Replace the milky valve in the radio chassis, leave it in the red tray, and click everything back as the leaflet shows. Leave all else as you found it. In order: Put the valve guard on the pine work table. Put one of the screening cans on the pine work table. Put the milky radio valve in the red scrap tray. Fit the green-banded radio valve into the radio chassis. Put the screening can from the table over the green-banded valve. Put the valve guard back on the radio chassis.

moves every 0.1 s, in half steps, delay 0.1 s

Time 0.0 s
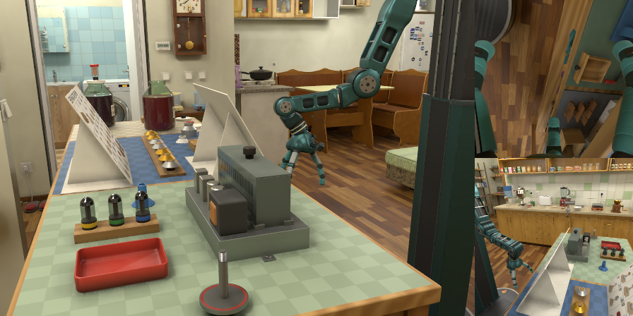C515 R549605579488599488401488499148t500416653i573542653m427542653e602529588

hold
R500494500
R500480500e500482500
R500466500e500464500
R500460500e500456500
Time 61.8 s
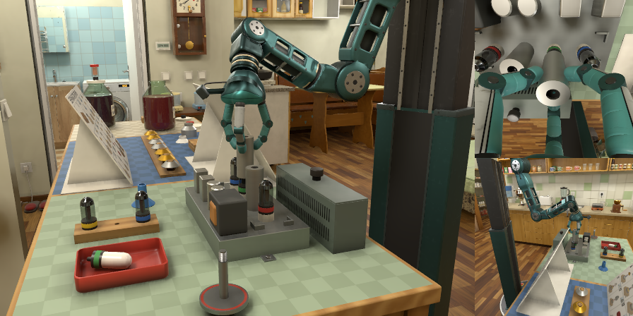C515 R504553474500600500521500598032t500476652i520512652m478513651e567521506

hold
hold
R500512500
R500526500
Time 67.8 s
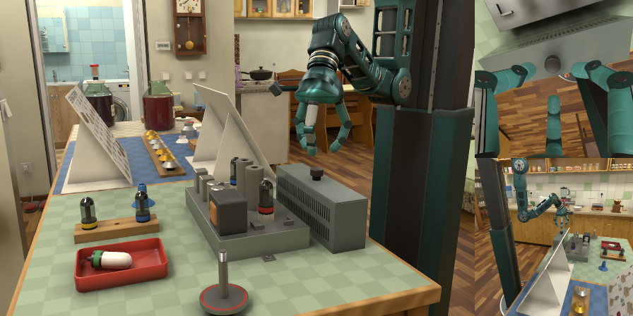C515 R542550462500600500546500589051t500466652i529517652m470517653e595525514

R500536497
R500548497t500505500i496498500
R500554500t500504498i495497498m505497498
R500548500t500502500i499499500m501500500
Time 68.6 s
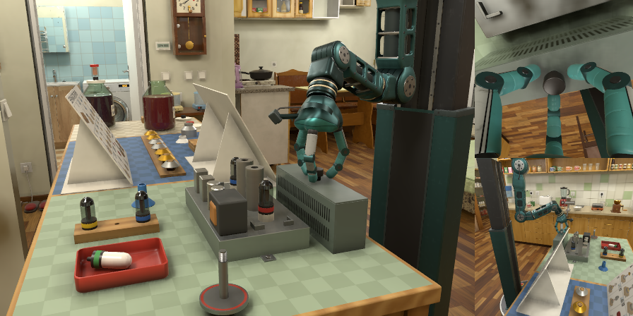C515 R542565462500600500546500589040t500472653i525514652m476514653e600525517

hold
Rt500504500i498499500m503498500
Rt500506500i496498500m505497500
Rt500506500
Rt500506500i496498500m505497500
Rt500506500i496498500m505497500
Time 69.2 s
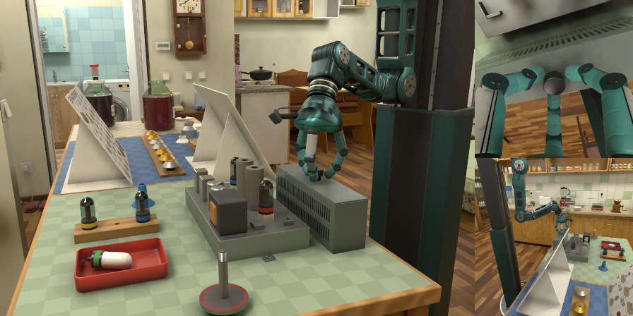C515 R542564462500600500546500589029t500479653i521512652m481511653e600525517

Rt500503500i496498500m505497500
Rt500500499i496498500m501499499
Rt500507497i494496497m508495496
Rt500519491i480489488m521488487
Rt500528484i470483478m532482477
R500496500t500523488i475486484m526485483
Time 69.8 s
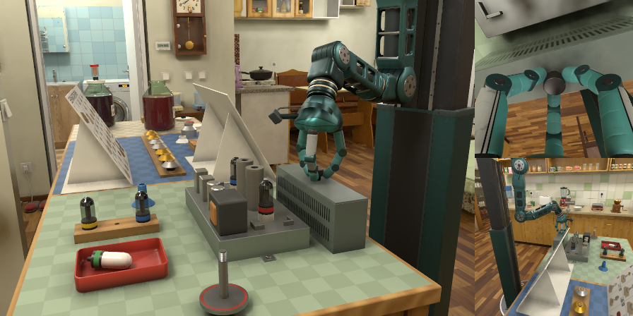C515 R542565462500600500546500589022t500481653i518510652m483510652e600525517

R500482500m526485483
R498462501
R497444500
R496432501t500525487i473484482m529483480
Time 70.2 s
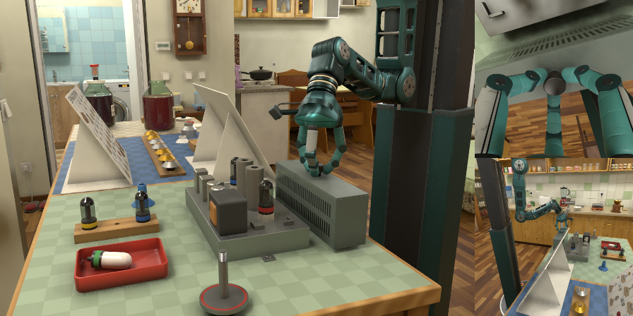C515 R542559462499600500546500589021t500482652i517510652m484509652e598525516

R491424502t500527484i470482478m532481476
R484422502t500530482i467481475m534480473
R476426501m534480473
R467430503m534480473
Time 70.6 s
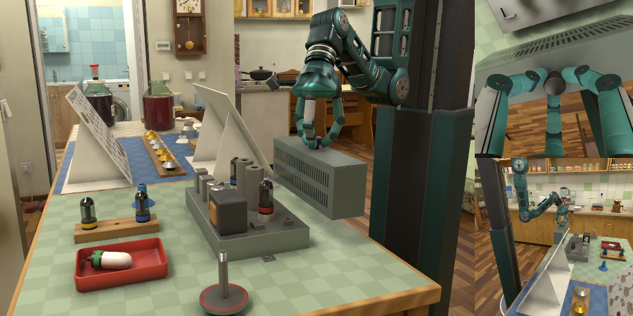C515 R539544462499600500546501589021t500482652i517510652m484509652e589525509

R456434506t500529482m534480473
R448442507
R439454509
R432464509
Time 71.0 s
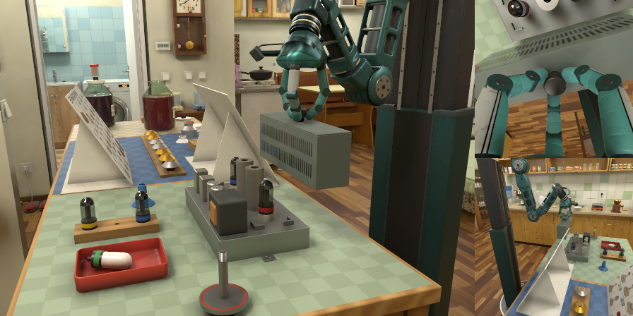C515 R529531463500600500546500589021t500482652i517510652m484509652e573522501

R427474510
R426486512
R430498511
R440510508
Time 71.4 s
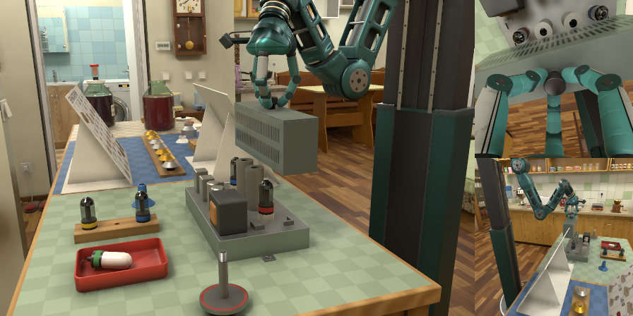C515 R513527466500600500546500589021t500482652i517510652m484509652e561518499

R461522505
R481530502
R496542501
R503554500
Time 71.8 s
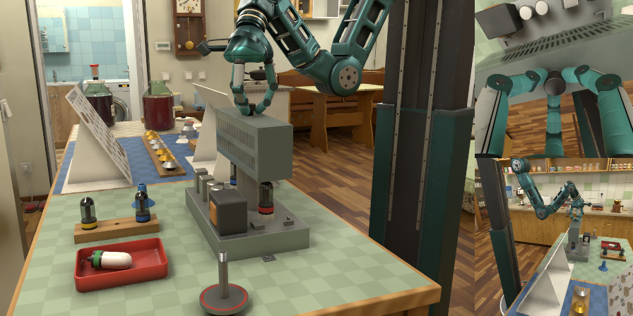C515 R506532466500600500546500589021t500482652i517510652m484509652e562518500

R503558500
R501556502
R500548500
R500536500
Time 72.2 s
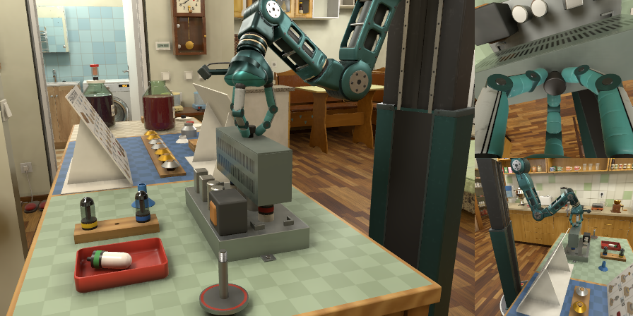C515 R506545467500600500546500589021t500482652i517510652m484509652e568521502

R500518500
hold
hold
hold
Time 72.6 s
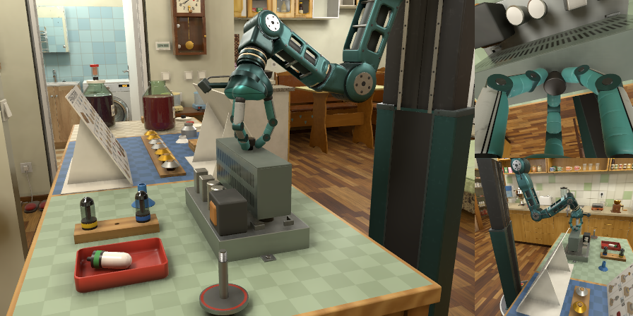C515 R506548466500600500546500589021t500482652i517510652m484509652e569521503

hold
R500504497500502500500
R499510496500504500500
R500514497500504500500
R502516499
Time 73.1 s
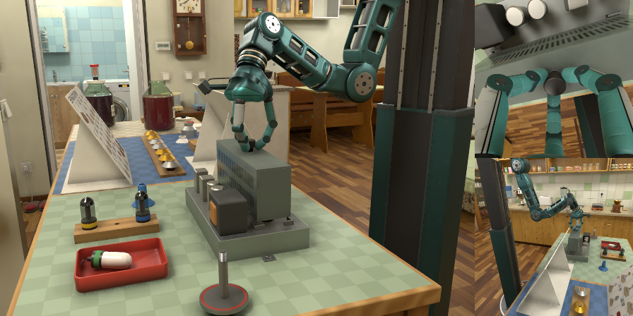C515 R506550466500600500547500588021t500482652i517510652m484509652e570521503

R501516502
R500512500
R500506500
hold
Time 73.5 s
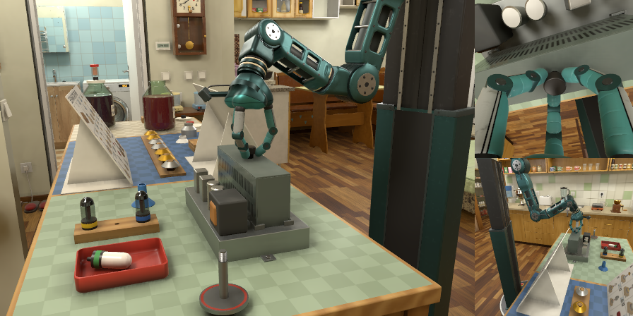C515 R506553466500600500548500588021t500483652i517510652m484509652e571522503

hold
Rt500515492i481489489m519489489
Rt500499500i499500500m501500500
R500498500i501500500m499500500
Rt500499500i501501500m499501500
Rt500499499i501501499m499501499
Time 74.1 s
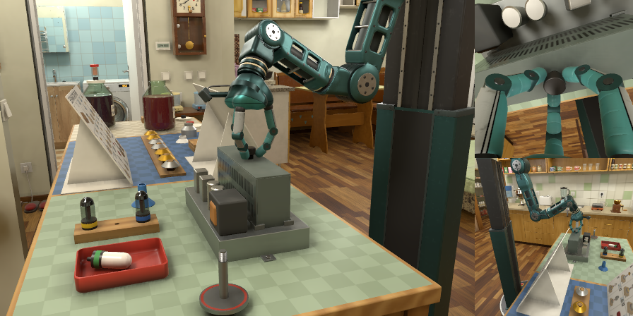C515 R506553466500600500548500588026t500480653i519511652m482510653e571522503

Rt500498499i502501499m498501499
Rt500490500i508504500m492504500
R500496500t500486500i512507500m488507500
R500478500t500483501i515509501m485509501
R500458500t500483500i516509500m484509500
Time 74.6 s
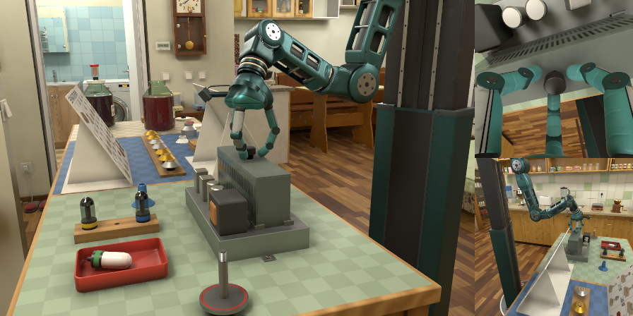C515 R506552466500600500548500588046t500469652i528516652m474515652e570522503

R504442495494500505500t500482500i516509500m484509500
R507436487489500511500t500482500i517510500m484509500
R512438473482500516500t500482500i517510500m484510500
R517446459476500521500t500482500i517510500m483510500
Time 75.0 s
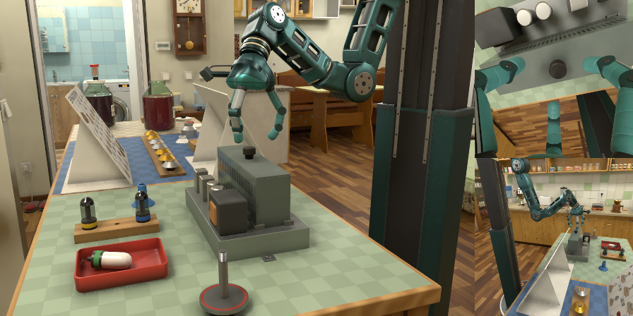C515 R507540464494600494547508588090t500446653i547527652m455526653e570521503

R520458454473500523500t500482500i516509500m483510500
R521464451474500525500t500484500i516509500m484509500
R519472453474500525500t500486501i513507500m485508500
R518476451474500525500t500491500
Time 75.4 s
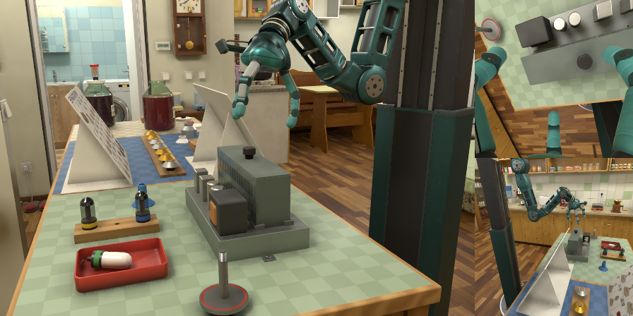C515 R510531453476594475544533584137t500424653i568539653m434538653e580524505

R520478450473500523500t500492499
R520478447473500523500t500497499
R522480443474498525500
R522482440475498524500
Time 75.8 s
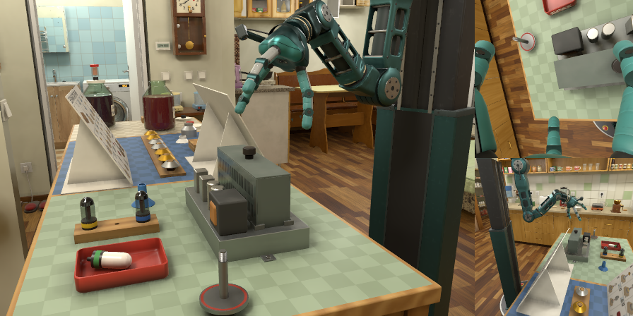C515 R514525442460582458536556575148t500415652i573542653m427542653e590525510

R520486447481500517500
R514490459486500511500
R507496477
hold
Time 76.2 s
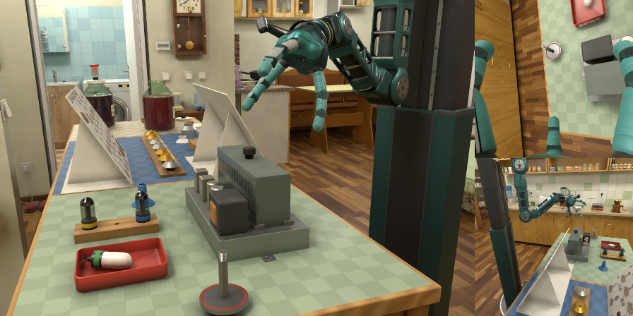C515 R518522431452571449528568567148t500416652i573542653m427542653e593525512

hold
hold
hold
hold
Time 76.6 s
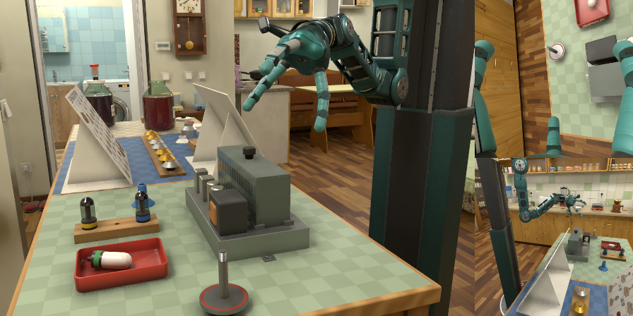C515 R518522431452571448528568567148t500416652i573542653m427542653e593525512

hold
hold
hold
hold
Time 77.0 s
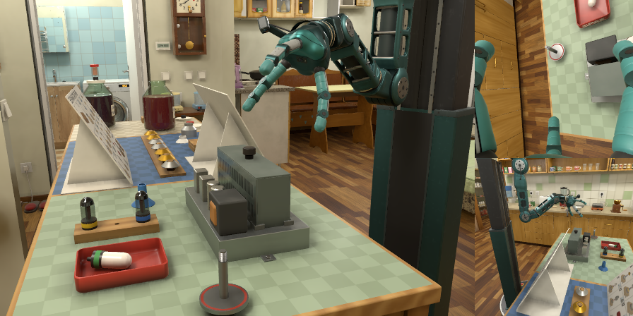C515 R518522431452571448528568567148t500416652i573542653m427542653e593525512

hold
hold
hold
hold
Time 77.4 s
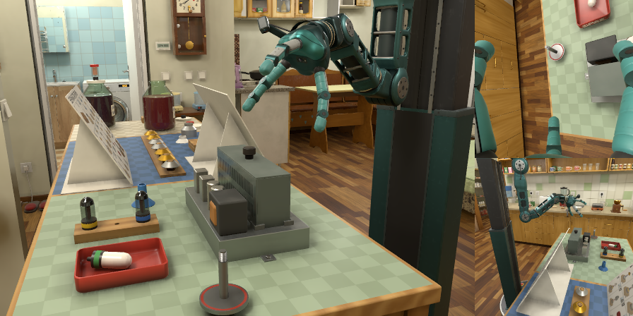C515 R518522431452571448528568567148t500416652i573542653m427542653e593525512

done
